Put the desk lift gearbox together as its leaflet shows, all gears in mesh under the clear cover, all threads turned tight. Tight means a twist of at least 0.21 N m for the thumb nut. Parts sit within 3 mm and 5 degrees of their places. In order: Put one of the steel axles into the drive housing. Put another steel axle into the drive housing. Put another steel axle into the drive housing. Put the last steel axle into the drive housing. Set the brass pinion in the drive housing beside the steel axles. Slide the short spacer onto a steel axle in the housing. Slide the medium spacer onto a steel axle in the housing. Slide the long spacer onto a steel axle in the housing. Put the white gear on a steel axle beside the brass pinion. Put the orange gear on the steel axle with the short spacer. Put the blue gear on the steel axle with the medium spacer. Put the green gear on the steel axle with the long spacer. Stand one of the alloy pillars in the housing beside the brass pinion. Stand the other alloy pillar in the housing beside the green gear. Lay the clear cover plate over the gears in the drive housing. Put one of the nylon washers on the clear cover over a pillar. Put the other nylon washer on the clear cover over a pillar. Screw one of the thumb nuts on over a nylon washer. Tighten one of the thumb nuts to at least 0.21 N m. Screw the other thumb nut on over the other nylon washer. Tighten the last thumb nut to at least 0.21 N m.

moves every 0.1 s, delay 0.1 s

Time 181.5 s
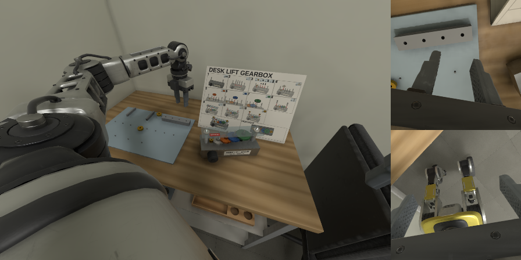C543 R566533255500600500571500429110e612502205 L484579384500600500580500440041e431530334 E545543

L455515524500485500500
L455516523500485500500
L457518522500486500500
L461521520501486500500
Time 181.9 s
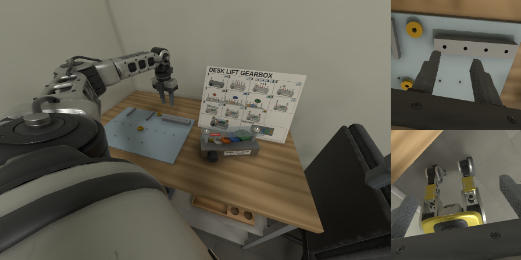C543 R566533255500600500571500429110e612502205 L464586394500600499591499459041e427531332 E545543

L468524517501488501500e503502501
L479522511500493501500
L490517507
L497511502
